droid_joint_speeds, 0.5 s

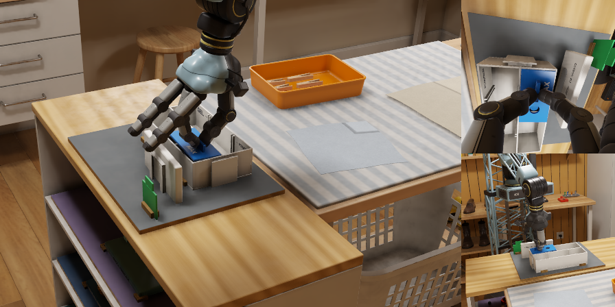R joints 43 55 38 87 -32 60 -164, 739 -221 100, -14 9 -99, -97 20 15, 0, tips 0 -13 175, 30 122 159, 0 9 177, -30 122 159. Torso joints 570. Camera -104 -1151 755, 62 62 -48, 72 -70 2

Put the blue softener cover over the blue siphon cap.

[-0.01, -0.03, -0.03, 0.09, -0.06, -0.14, 0.06, 1.00, 0.000, 0.000, 0.000, 0.000, 0.000, 0.000, 0.000, 0.000, 0.000, 0.000, 0.000, 0.000, 0.000]
